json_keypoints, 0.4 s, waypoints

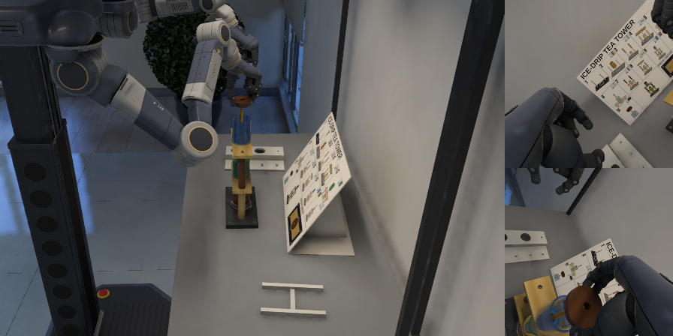R 450 65 383, 0 -1 -100, 77 64 -1, 51, tips 15 14 124, 24 80 125, 6 79 125, -10 43 56, -22 42 51. L 469 292 393, 0 0 -100, -94 34 0, 17, tips 15 -24 124, 15 -69 125, 6 -44 74, -10 -40 66, -21 -39 60. Base. Camera 384 -1288 939, 6 86 -50, 100 -6 2
{"right": {"points": [449.9, 66.1, 502.5, 422.4, 42.8, 382.7, 476.9, 87.7, 382.3], "thumb": [15.3, 13.9, 124.3], "index": [23.7, 79.6, 125.2], "middle": [5.7, 79.4, 125.1], "ring": [-10.4, 42.7, 55.6], "little": [-22.0, 41.6, 50.7]}, "left": {"points": [469.3, 292.6, 513.3, 451.8, 298.4, 393.3, 486.6, 285.8, 393.3], "thumb": [14.7, -24.4, 123.9], "index": [14.9, -69.3, 125.3], "middle": [6.4, -43.5, 73.7], "ring": [-9.6, -40.1, 66.1], "little": [-21.4, -38.8, 59.6]}, "base": [0.0, 0.0, 0.000]}

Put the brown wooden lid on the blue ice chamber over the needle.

{"right": {"points": [445.7, 67.6, 497.4, 425.7, 48.5, 377.3, 468.9, 84.1, 377.5], "thumb": [16.2, 32.9, 121.3], "index": [22.7, 71.1, 124.2], "middle": [5.8, 69.3, 123.0], "ring": [-10.6, 43.0, 55.3], "little": [-21.5, 41.4, 51.0]}, "left": {"points": [469.3, 292.6, 513.3, 451.7, 298.4, 393.3, 486.7, 285.7, 393.3], "thumb": [14.6, -24.5, 123.9], "index": [14.7, -69.0, 125.3], "middle": [6.3, -43.9, 73.2], "ring": [-9.6, -40.1, 65.9], "little": [-21.3, -38.8, 59.6]}, "base": [0.1, -0.2, 0.000]}
